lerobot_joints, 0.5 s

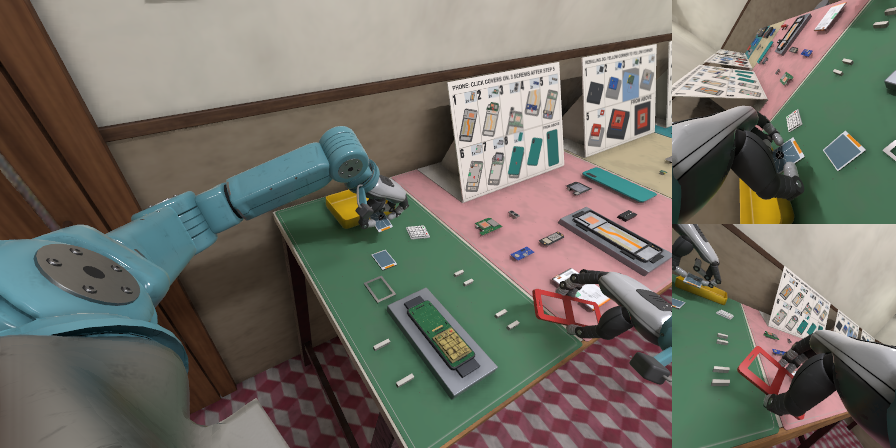R joints 101 24 -114 82 -128 10 -120, 631 6 57, 12 39 -91, 76 56 33, 45, tips 14 17 124, 21 76 126, 4 77 125. L joints 44 54 -26 103 49 -73 9, 568 361 56, 3 14 -99, -96 27 1, 19, tips 17 -22 107, 17 -69 108, 6 -44 63. Torso joints 230. Base. Camera 158 62 489, 51 55 -66, 73 -68 0
{"right_j1.pos": 100.8, "right_j2.pos": 23.6, "right_j3.pos": -114.3, "right_j4.pos": 81.6, "right_j5.pos": -127.5, "right_j6.pos": 10.4, "right_j7.pos": -119.9, "right_grip.pos": 47, "right_thumb_x.pos": 14.4, "right_thumb_y.pos": 16.6, "right_thumb_z.pos": 124.2, "right_index_x.pos": 21.4, "right_index_y.pos": 76.1, "right_index_z.pos": 125.6, "right_middle_x.pos": 3.9, "right_middle_y.pos": 76.8, "right_middle_z.pos": 125.4, "left_j1.pos": 44.2, "left_j2.pos": 53.9, "left_j3.pos": -26.0, "left_j4.pos": 103.2, "left_j5.pos": 48.8, "left_j6.pos": -72.6, "left_j7.pos": 8.8, "left_grip.pos": 20, "left_thumb_x.pos": 17.0, "left_thumb_y.pos": -22.4, "left_thumb_z.pos": 107.1, "left_index_x.pos": 17.1, "left_index_y.pos": -68.6, "left_index_z.pos": 107.7, "left_middle_x.pos": 6.3, "left_middle_y.pos": -44.3, "left_middle_z.pos": 63.3, "t1.pos": 229.7, "forward.pos": 0.0, "left.pos": 0.0, "turn_left.pos": 0.0}

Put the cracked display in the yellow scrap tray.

{"right_j1.pos": 100.8, "right_j2.pos": 23.6, "right_j3.pos": -114.4, "right_j4.pos": 81.6, "right_j5.pos": -127.4, "right_j6.pos": 10.3, "right_j7.pos": -119.9, "right_grip.pos": 31, "right_thumb_x.pos": 17.4, "right_thumb_y.pos": 34.6, "right_thumb_z.pos": 121.2, "right_index_x.pos": 21.6, "right_index_y.pos": 65.4, "right_index_z.pos": 124.1, "right_middle_x.pos": 4.1, "right_middle_y.pos": 70.2, "right_middle_z.pos": 123.3, "left_j1.pos": 52.2, "left_j2.pos": 52.5, "left_j3.pos": -26.6, "left_j4.pos": 78.1, "left_j5.pos": 52.2, "left_j6.pos": -63.8, "left_j7.pos": -13.1, "left_grip.pos": 4, "left_thumb_x.pos": 16.5, "left_thumb_y.pos": -24.8, "left_thumb_z.pos": 105.4, "left_index_x.pos": 18.0, "left_index_y.pos": -62.6, "left_index_z.pos": 105.5, "left_middle_x.pos": 6.3, "left_middle_y.pos": -44.3, "left_middle_z.pos": 63.3, "t1.pos": 229.7, "forward.pos": -0.1, "left.pos": 0.0, "turn_left.pos": 0.0}
